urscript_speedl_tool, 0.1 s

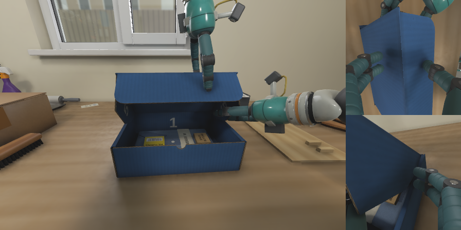R 151 141 357, -51 36 78, 86 24 45, 36, tips 0 -29 145, 12 24 146, -12 24 147. L 73 42 323, 18 98 5, -4 6 -100, 64, tips 0 41 145, 12 -41 147, -12 -40 146. Base. Head 0 22. Camera 1007, 0 38 93, 100 0 0

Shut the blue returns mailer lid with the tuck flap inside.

speedl(in_tool([-0.034, -0.055, -0.093, 0.00, 0.00, 0.00]), a=5) # right
rq_move(187) # right
set_thumb([0.000, 0.000, 0.000]) # right
set_index([0.000, 0.000, 0.000]) # right
set_middle([0.000, 0.000, 0.000]) # right
speedl(in_tool([0.000, 0.000, 0.000, 0.00, 0.00, 0.00]), a=5) # left
rq_move(121) # left
set_thumb([0.000, 0.009, -0.001]) # left
set_index([0.000, 0.000, 0.000]) # left
set_middle([0.000, 0.000, 0.000]) # left
set_base([0.000, 0.000, 0.00])
set_head([0.00, 0.00])
